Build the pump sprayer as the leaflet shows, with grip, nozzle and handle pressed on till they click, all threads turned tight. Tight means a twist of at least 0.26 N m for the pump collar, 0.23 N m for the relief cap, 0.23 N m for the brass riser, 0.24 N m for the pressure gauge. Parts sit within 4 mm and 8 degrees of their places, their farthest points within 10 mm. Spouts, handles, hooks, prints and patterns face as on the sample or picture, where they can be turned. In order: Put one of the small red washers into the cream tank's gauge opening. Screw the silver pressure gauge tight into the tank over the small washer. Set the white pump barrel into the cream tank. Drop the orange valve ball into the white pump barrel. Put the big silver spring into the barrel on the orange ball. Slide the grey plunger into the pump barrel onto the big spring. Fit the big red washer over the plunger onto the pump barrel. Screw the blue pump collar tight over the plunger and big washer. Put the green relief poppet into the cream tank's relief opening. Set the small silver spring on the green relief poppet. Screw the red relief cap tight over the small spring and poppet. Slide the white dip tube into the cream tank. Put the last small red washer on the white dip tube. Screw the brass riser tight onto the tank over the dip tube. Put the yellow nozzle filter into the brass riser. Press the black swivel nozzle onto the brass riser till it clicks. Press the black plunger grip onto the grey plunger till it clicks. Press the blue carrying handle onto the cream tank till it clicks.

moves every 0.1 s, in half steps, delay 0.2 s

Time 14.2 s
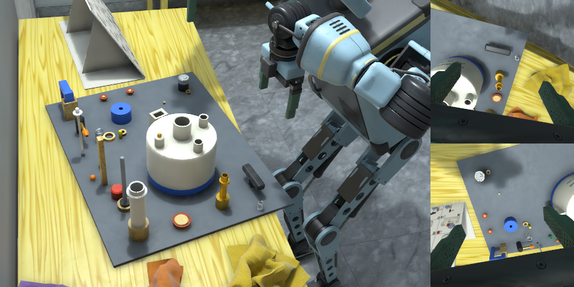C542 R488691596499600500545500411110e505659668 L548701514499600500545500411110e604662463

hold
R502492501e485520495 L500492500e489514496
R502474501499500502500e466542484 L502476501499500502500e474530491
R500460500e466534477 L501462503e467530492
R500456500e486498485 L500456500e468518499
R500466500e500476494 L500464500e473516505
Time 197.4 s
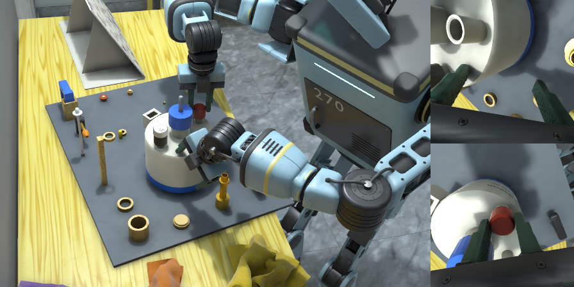C542 R503730537499600500599501516033e482680611 L498744499465584542552555434090e584700436

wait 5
R496500500
hold
hold
hold
R498502500500546500500
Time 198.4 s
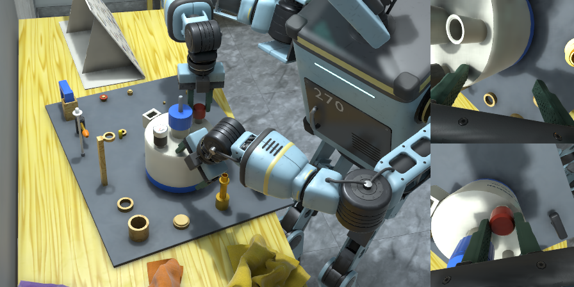C542 R503730537499600500599501515033e482680611 L498744499465584542552555435090e584700436

R498504500500592500500
R498506498500608500500e500492502
R498506498500610500500
R498506498500612500500
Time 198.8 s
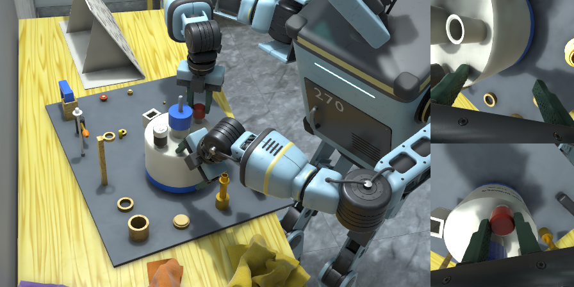C542 R503730537499600500596501472033e482680611 L498744499465584542552555435090e584700436

R498506498500610500500
R498506498500612500500
R498506498500610500500e500496500
R498506498500612500500
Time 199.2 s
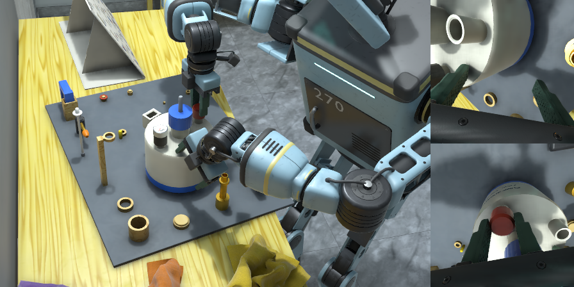C542 R503730537500600500544500410033e482679612 L498744499465584542552555435090e584700436

R498506498500610500500
R498506498500610500500e500494498
R498506498500612500500
R498506498500610500500
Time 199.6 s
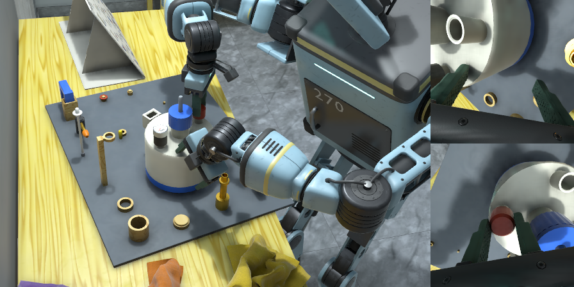C542 R503730537500600500462500407033e482679612 L498744499465584542552555435090e584700436

R498506498500610500500
R498506498500610500500e498494498
R498506498500610500500
R498506498500612500500
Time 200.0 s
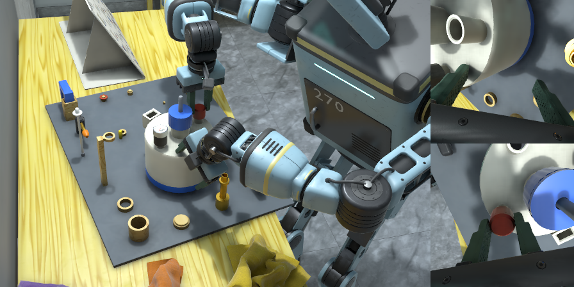C542 R503730537499600499406499466033e482678612 L498744499465584542552555435090e584700436

R498506498500612500500
R498506498500610500500e498498498
R496506498500610500500
R496506498500608498500
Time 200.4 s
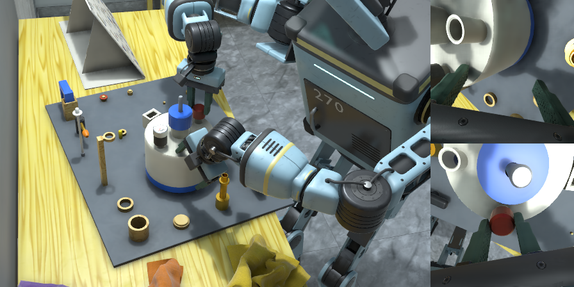C542 R503730537499600499412499548033e482678612 L498744499465584542552555435090e584700436

R498506498500612500500e498496500
R498506498500612500500
R498506498500612500500
R498504498500612500500e500496500
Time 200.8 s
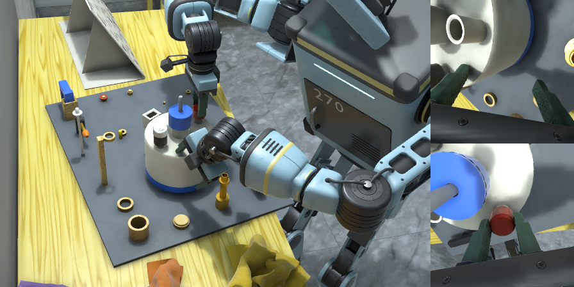C542 R503730537499600500475500597033e483677612 L498744499465584542552554434090e584700436

R498502500500610500500
R498502500500610500500
R498500500500602500510e500494500 Le498502502
R498500500500562500507
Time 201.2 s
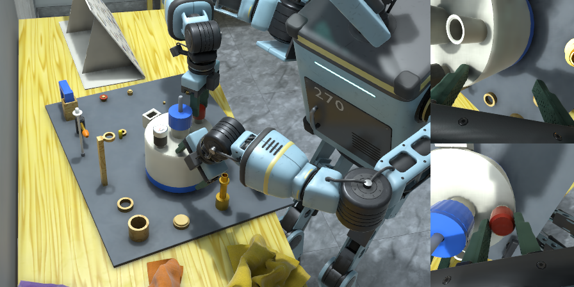C542 R503730537499600500556501583033e483676612 L498744499465584542552554434090e584699437

hold
hold
R500500500500492500500
R498500498500454500500
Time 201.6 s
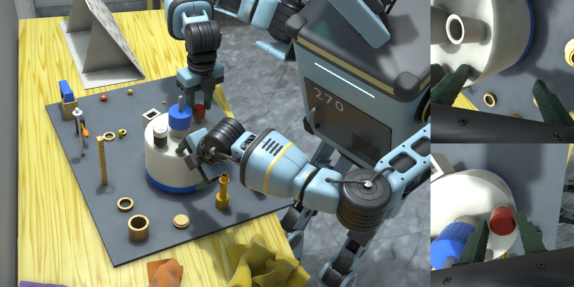C542 R503730537499600500583501556040e483675612 L498744499465584542552555435090e584700436

R498500500500412500500
R498500500500394500500
R500502500500392500500e498500498
R500502500500390500500
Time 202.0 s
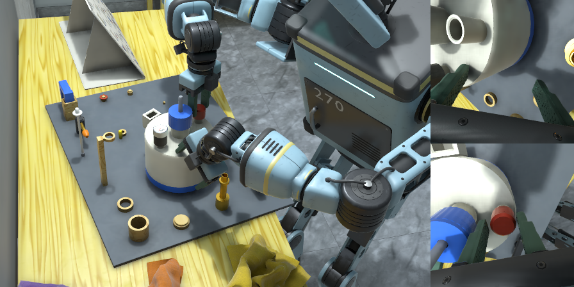C542 R503730537499600499551501586040e483676612 L498744499465584542552555435090e584700436

R500500500500388500500
R498500500500390500500e498502498
R498502500500390500500
R498500500500390500500
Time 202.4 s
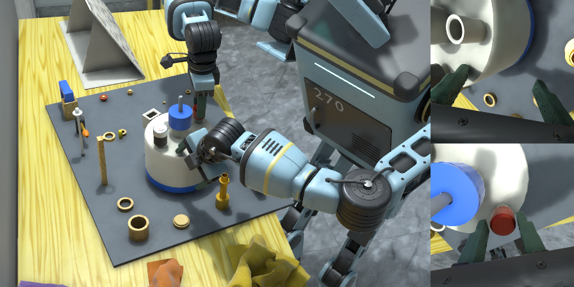C542 R503730537499600500470500595040e482677612 L498744499465584542552555435090e584700436

R500500502500390500500e498500500
R500502500500392500500
R498500500500390500500
R498500500500390500500e498498500
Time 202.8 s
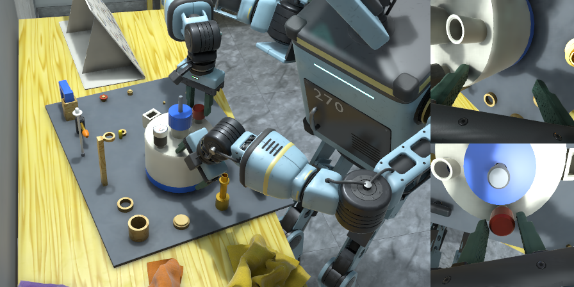C542 R503730537499600500409499542040e482677612 L498744499465584542552555435091e584700436

R500502500500392498500
R500500500500390498500
R498500500500390500500
R498502500500390500500e498498502
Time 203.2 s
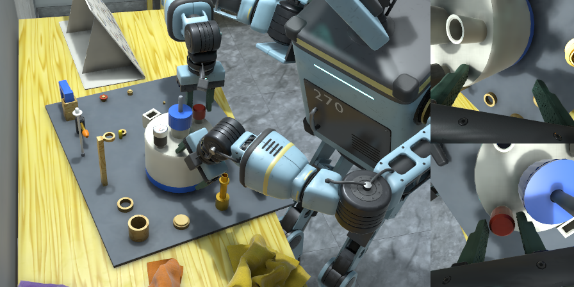C542 R503730537500600500408500461040e482678612 L498744499465584542552555435090e584700436

R498502500500390500500
R498500500500390500500
R500500500500390498500
R500500500500390498500e500500502
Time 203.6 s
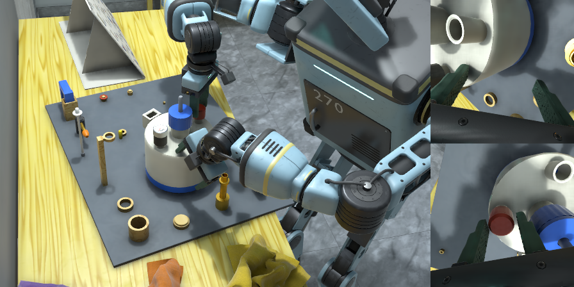C542 R503730537499600500467500405040e482678612 L498744499465584542552555434090e583700436

R498500500500390500500
R498500500498392500500
R500502500500390500500e498502502
R500502500500390500500
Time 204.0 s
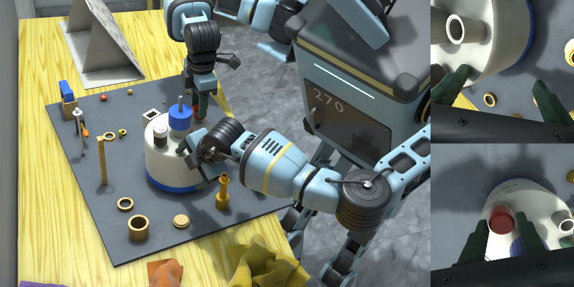C542 R503730537499600500548500412040e482679612 L498744499465584542552554434090e584700436

R500500500500390500500
R498498500500390500500e500500500
R498502500500398500500
R498502500500436500500
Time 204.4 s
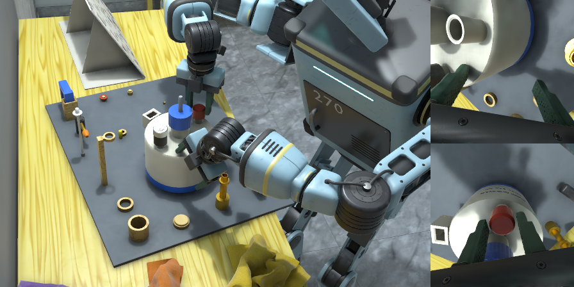C542 R503730537499600500597501477040e482680612 L498744499465584542552555434090e583701436

hold
R500500500500496500500
R500500500500500500484
hold
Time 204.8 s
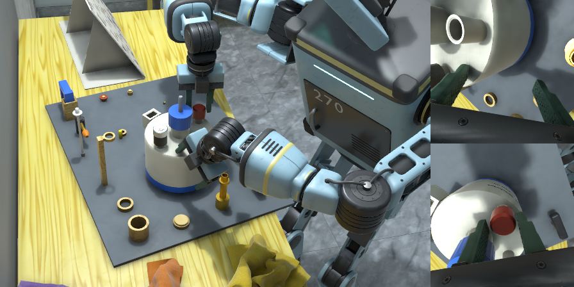C542 R503730537499600500599501515040e482680612 L498744499465584542552554434090e583700436

hold
hold
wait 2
R498500500500542500500
R498500500500584500500e502492500
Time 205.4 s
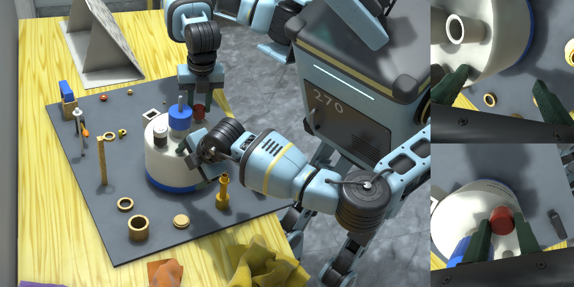C542 R503730537499600500599501515033e482680612 L498744499465584542552554434090e583700436

R498500500500598500500
R498500500500598500500
R500500500500598500500
R500500498500598500500
